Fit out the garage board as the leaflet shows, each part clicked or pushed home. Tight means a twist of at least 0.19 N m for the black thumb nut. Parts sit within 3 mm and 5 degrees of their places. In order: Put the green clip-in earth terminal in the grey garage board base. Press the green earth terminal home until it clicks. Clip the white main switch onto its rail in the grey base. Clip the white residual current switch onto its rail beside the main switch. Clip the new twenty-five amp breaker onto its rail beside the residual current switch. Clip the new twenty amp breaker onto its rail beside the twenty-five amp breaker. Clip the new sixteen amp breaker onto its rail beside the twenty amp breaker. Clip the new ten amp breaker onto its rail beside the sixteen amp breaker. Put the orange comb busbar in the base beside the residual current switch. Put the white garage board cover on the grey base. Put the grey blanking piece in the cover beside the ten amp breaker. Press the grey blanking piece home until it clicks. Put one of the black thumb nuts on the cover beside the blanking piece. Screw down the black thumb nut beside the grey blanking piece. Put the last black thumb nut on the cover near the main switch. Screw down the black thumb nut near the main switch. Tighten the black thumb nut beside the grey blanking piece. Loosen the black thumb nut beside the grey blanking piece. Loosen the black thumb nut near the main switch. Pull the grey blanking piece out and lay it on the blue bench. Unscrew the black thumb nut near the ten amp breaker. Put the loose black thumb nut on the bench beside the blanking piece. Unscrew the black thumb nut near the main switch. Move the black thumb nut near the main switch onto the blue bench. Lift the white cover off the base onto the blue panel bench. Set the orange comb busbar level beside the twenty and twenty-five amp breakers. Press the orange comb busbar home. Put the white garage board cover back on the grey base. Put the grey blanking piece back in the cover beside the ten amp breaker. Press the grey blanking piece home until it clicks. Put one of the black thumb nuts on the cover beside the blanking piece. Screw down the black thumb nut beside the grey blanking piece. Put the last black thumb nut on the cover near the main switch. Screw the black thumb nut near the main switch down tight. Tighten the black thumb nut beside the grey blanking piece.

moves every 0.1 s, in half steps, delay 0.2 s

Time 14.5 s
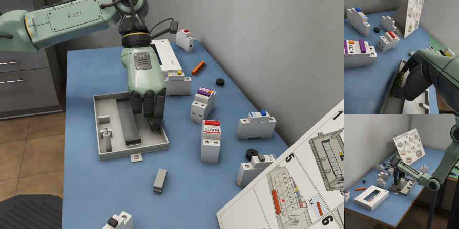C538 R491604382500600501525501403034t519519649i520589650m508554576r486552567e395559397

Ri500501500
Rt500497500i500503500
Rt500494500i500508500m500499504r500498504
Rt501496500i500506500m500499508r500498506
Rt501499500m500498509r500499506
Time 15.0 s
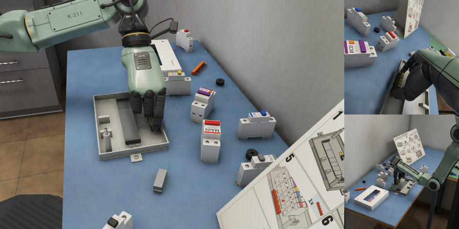C538 R491604382500600501525501403038t519516649i519593650m508554576r486552567e395559397

Rt501502500m500500507r500499507
Rt500502500m500500505r500499506
Rr500498505
Rm500500502
R500498500
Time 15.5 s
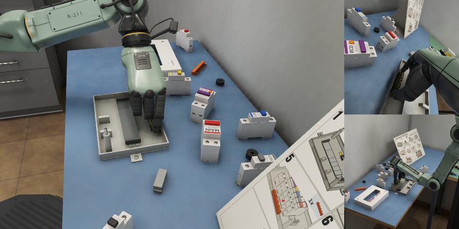C538 R491604382500600501525501403041t520514649i519597650m508552588r487549578e395559397

R500486500
R500474500
R500470503
R498474510
R493484526
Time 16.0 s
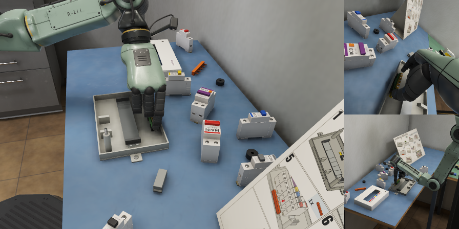C538 R491600382500600501525501403041t519514649i519597650m508552589r487548579e395559397

R488494539
R488504539
R490508529
R494512515
R498516504
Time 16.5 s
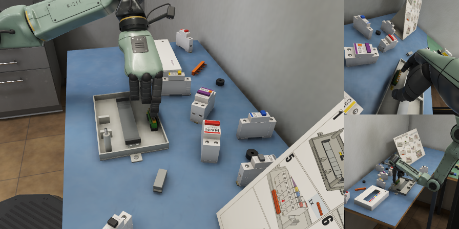C538 R488598390500600501525501403041t519514649i519597650m508552589r487548579e394559399

R498524501
R497534500
R496544498
R494554500
R494554500
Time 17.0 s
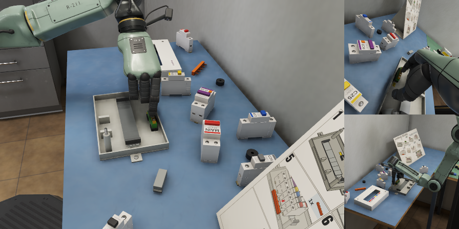C538 R488599391503600498525498403041t519514649i519597649m508552589r487548579e394559399

Ri502502502
hold
hold
R497524500t500499500i502504502
R500498500i502505502
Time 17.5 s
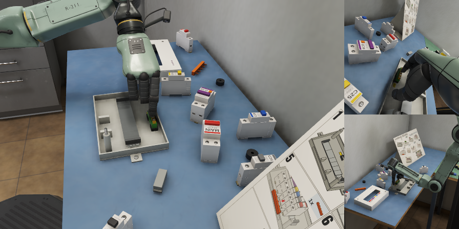C538 R488600390505600495524494403041t519514649i519596649m508552589r487548579e393559399

R503482497
R506466495t500499500i501503501
R522458479506506500500i499499500
R545460460503514500500i499498499
R572466442501518502500i499498499
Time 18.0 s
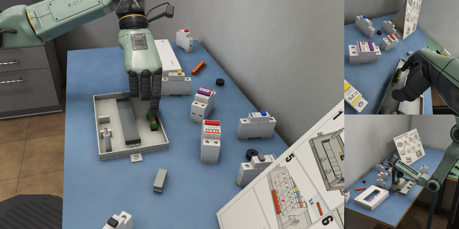C538 R489595390501600500524500403044t519514649i521601651m508552589r487548579e397558399

R588472431498522501500
R592476426498524501500
R587478427499524498500
R578484434499520498500
R566492445499516498500
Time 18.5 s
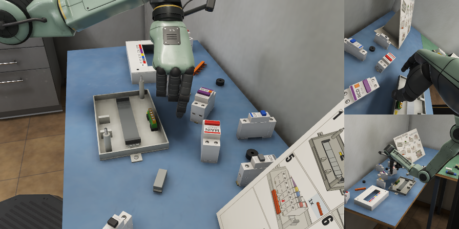C538 R510587373499600501505501400043t519513649i520599650m508552589r487548579e423547396

R547506463499512498500
R529516478499508498500
R512514490
hold
R498500501499500498500
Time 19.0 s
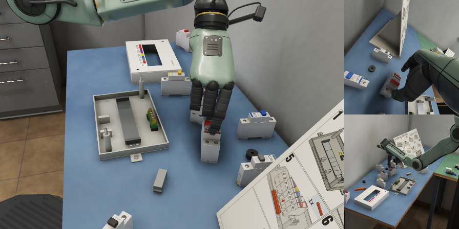C538 R524587361499600501493501400043t519513649i520599650m508552589r487548579e436537392

hold
R500504503t500502500i500499500
R498516501t500505500i500495500
R496526501t500505500
R496528501t500505500i500495500
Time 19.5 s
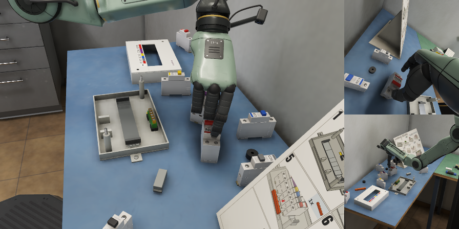C538 R524588361500600500492500400042t519514649i520599650m508552589r487548579e436538393

R498522501t500504500i500495500
R500514500t500504500i500495500
R500508500t500504500i500495500
Rt500504500i500494500
Rt500504500i500494500
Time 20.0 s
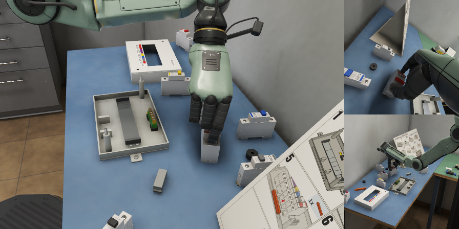C538 R523594362500600500493500400031t519521649i520590650m508552589r487548579e435538393

Rt500504500i500494500
Rt500504500i500494500
Rt500499500i500493500
Rt501504500i501494499
Rt501511498i502487497m500500497r500501498
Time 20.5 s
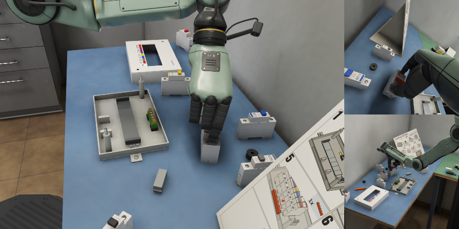C538 R523594361500600500492500400025t519525649i519586651m508552589r487548579e435538393

Rt502520496i503482495m500500496r500500496
R500498500t502522495i503482495
R498490501500498500500t502522495i503481495m500500496r500500497
R488474507500486500500m500500496r500500497
R476460518500474500500i502480495m500500496r500500497
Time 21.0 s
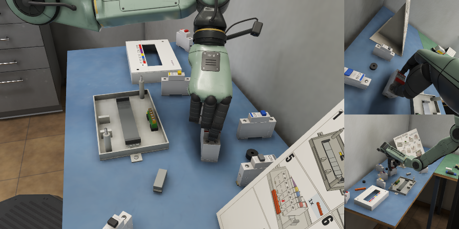C538 R523593362500600500493500400023t519526649i521584650m508552585r487548575e435539393

R464460525500464500500m500500496r500501497
R458464530500458500500m500500496r500501497
R455472530500454500500
R452478533500448500500m500501497r500501497
R446482538500440500500
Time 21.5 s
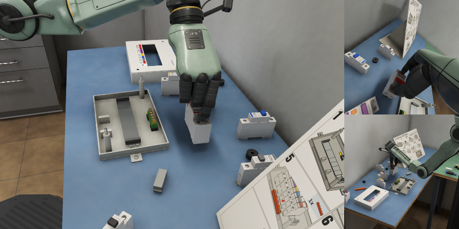C538 R514584368500600500528500404023t519526649i520584650m508552578r486549570e418550394

R439484543500436500500
R438490544500434500500m500501499r500502499
R438496544500434500500
R438500541501434502500
R438502541501434502500
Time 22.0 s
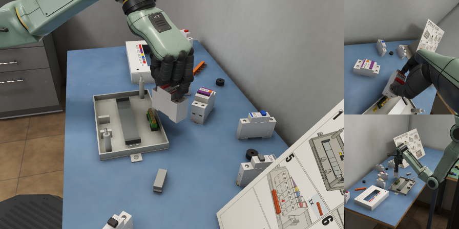C538 R497580380501600499578499437024t519526649i520584650m508554576r486552568e393560394

R439502543501434502500
R439506543501434502500
R439508543501434502500
R447510539503440500500
R455512533503450500500
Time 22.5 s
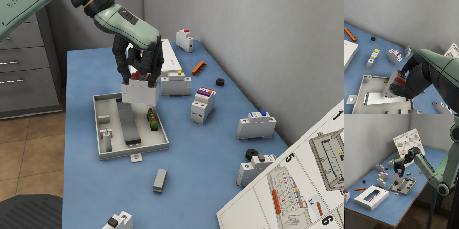C538 R480581392500600499600499496024t519526649i520584650m508554576r486552568e373562393

R465518524501464502500
R479522515503476503500
R491518508503486503500
R497508503
hold
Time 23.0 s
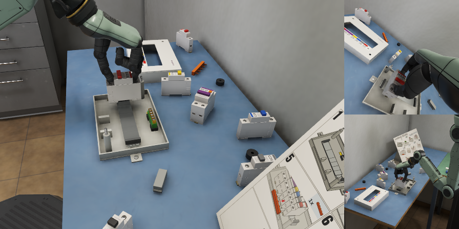C538 R472586398500600500596500527024t519526649i520584650m508554576r486552568e366562393

R500500500
hold
R501508502500502503500
R505520503500502506500
R505524503
R503520503
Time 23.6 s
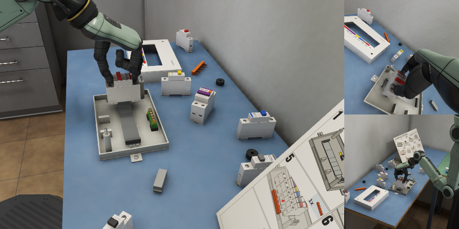C538 R472588398498600500596502527024t519526649i520584650m508554576r486552568e366562393

R497512500
R493506498502500499500
R492504499500500497500
R492506499500500497500
R496508498502500496500
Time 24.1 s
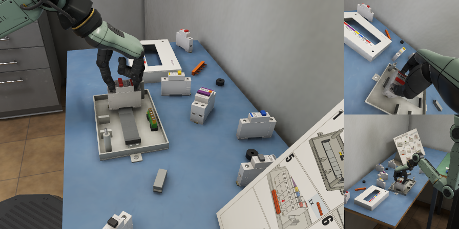C538 R472592398498600500596502527024t519526649i520584650m508554576r486552568e364562393

R496516498
R497526500
R498536501500500500500
R498538501
hold
